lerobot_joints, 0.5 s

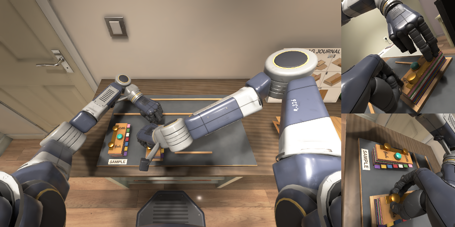R joints 9 92 -112 116 44 -53 74, 323 85 957, 0 0 -100, 59 81 0, 16, tips 15 32 124, 24 63 125, 6 63 126, -10 43 56, -22 42 50. L joints 26 56 -67 53 116 -104 -96, 427 66 946, -36 -36 -86, 49 71 -50, 0, tips 21 -44 81, 17 -50 125, 6 -44 74, -10 -40 66, -22 -39 59. Torso joints 629. Base. Head 0 54. Camera 106 1 1480, 59 0 -81, 0 -100 0
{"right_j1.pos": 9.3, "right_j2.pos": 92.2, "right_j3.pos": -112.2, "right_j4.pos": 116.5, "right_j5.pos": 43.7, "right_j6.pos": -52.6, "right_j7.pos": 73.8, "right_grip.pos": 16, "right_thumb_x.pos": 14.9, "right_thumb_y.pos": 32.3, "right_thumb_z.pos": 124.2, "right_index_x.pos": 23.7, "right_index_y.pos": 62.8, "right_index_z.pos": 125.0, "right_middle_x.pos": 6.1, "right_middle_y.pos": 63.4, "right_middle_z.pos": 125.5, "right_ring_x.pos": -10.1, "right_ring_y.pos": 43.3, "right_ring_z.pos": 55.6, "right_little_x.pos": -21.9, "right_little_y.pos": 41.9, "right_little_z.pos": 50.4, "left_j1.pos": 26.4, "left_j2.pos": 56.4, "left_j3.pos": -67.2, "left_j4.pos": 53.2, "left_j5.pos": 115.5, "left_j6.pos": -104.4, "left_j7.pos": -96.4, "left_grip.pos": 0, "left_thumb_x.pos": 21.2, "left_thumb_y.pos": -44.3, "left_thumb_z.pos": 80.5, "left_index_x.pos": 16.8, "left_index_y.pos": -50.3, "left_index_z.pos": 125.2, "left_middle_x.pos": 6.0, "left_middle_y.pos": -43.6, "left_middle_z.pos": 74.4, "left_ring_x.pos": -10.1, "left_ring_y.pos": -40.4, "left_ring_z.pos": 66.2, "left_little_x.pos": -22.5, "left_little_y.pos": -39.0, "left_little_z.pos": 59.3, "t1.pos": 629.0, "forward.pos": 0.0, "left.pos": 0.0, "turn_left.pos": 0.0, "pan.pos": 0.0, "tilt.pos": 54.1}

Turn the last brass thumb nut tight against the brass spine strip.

{"right_j1.pos": -9.9, "right_j2.pos": 81.8, "right_j3.pos": -103.2, "right_j4.pos": 108.9, "right_j5.pos": 45.5, "right_j6.pos": -99.3, "right_j7.pos": 119.9, "right_grip.pos": 1, "right_thumb_x.pos": 15.6, "right_thumb_y.pos": 41.2, "right_thumb_z.pos": 121.7, "right_index_x.pos": 22.9, "right_index_y.pos": 58.4, "right_index_z.pos": 123.6, "right_middle_x.pos": 6.1, "right_middle_y.pos": 56.7, "right_middle_z.pos": 122.7, "right_ring_x.pos": -10.4, "right_ring_y.pos": 42.8, "right_ring_z.pos": 55.8, "right_little_x.pos": -21.5, "right_little_y.pos": 41.9, "right_little_z.pos": 50.4, "left_j1.pos": 26.3, "left_j2.pos": 56.3, "left_j3.pos": -67.3, "left_j4.pos": 53.1, "left_j5.pos": 115.3, "left_j6.pos": -104.3, "left_j7.pos": -96.4, "left_grip.pos": 0, "left_thumb_x.pos": 22.0, "left_thumb_y.pos": -44.2, "left_thumb_z.pos": 81.2, "left_index_x.pos": 15.9, "left_index_y.pos": -52.8, "left_index_z.pos": 125.4, "left_middle_x.pos": 5.8, "left_middle_y.pos": -43.5, "left_middle_z.pos": 74.2, "left_ring_x.pos": -10.0, "left_ring_y.pos": -40.2, "left_ring_z.pos": 66.5, "left_little_x.pos": -22.2, "left_little_y.pos": -38.3, "left_little_z.pos": 59.9, "t1.pos": 627.6, "forward.pos": 0.1, "left.pos": 0.0, "turn_left.pos": 0.0, "pan.pos": 0.0, "tilt.pos": 54.1}
